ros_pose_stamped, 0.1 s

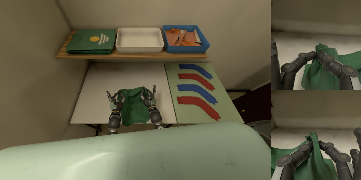R 493 -126 956, 99 14 -8, 14 -99 0, 0, tips 0 -10 146, 23 78 145, 0 8 148, -23 77 145. L 482 83 955, 98 -10 -16, -11 -99 -1, 0, tips 0 11 144, 23 -84 143, 0 -6 147, -23 -86 142. Base. Head -6 59. Camera 119 -8 1596, 51 -6 -86, -11 -99 0
right_pose: {position: {x: 0.4928, y: -0.1264, z: 0.9562}, orientation: {x: -0.732, y: -0.050, z: -0.678, w: 0.046}}
right_gripper: {position: 0.0002}
right_thumb: {thumb_x: 0.0000, thumb_y: -0.0100, thumb_z: 0.1457}
right_index: {index_x: 0.0230, index_y: 0.0778, index_z: 0.1449}
right_middle: {middle_x: 0.0000, middle_y: 0.0079, middle_z: 0.1482}
right_ring: {ring_x: -0.0230, ring_y: 0.0772, ring_z: 0.1451}
left_pose: {position: {x: 0.4824, y: 0.0835, z: 0.9548}, orientation: {x: 0.759, y: -0.043, z: 0.649, w: 0.031}}
left_gripper: {position: 0.0000}
left_thumb: {thumb_x: 0.0000, thumb_y: 0.0108, thumb_z: 0.1436}
left_index: {index_x: 0.0230, index_y: -0.0836, index_z: 0.1433}
left_middle: {middle_x: 0.0000, middle_y: -0.0059, middle_z: 0.1465}
left_ring: {ring_x: -0.0230, ring_y: -0.0864, ring_z: 0.1416}
base: {forward: 0.0000, left: 0.0000, turn_left: 0.000}
head: {pan: -0.110, tilt: 1.026}

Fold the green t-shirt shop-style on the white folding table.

right_pose: {position: {x: 0.5205, y: -0.1183, z: 0.9760}, orientation: {x: -0.731, y: -0.056, z: -0.678, w: 0.048}}
right_gripper: {position: 0.0000}
right_thumb: {thumb_x: 0.0000, thumb_y: 0.0235, thumb_z: 0.1229}
right_index: {index_x: 0.0230, index_y: 0.0783, index_z: 0.1448}
right_middle: {middle_x: 0.0000, middle_y: -0.0415, middle_z: 0.1071}
right_ring: {ring_x: -0.0230, ring_y: 0.0777, ring_z: 0.1451}
left_pose: {position: {x: 0.5102, y: 0.0822, z: 0.9749}, orientation: {x: 0.753, y: -0.042, z: 0.656, w: 0.031}}
left_thumb: {thumb_x: 0.0000, thumb_y: -0.0198, thumb_z: 0.1243}
left_index: {index_x: 0.0230, index_y: -0.0886, index_z: 0.1397}
left_middle: {middle_x: 0.0000, middle_y: 0.0379, middle_z: 0.1096}
left_ring: {ring_x: -0.0230, ring_y: -0.0871, ring_z: 0.1412}
base: {forward: 0.0001, left: 0.0001, turn_left: 0.000}
